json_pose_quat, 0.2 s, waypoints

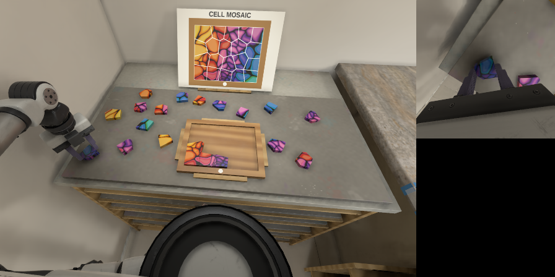R 534 424 46, 0 1 -100, 82 -57 0, 43. Base. Head 5 53. Camera 244 7 547, 60 5 -80, 9 -100 0
{"arm": {"position": [0.534, 0.424, 0.046], "rotation": [0.002, -0.885, -0.465, -0.001], "gripper": 0.043}, "base": [0.000, 0.000, 0.000], "head": [0.091, 0.927]}

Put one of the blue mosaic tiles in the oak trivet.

{"arm": {"position": [0.535, 0.410, 0.063], "rotation": [0.002, -0.901, -0.433, -0.001], "gripper": 0.038}, "head": [0.089, 0.925]}
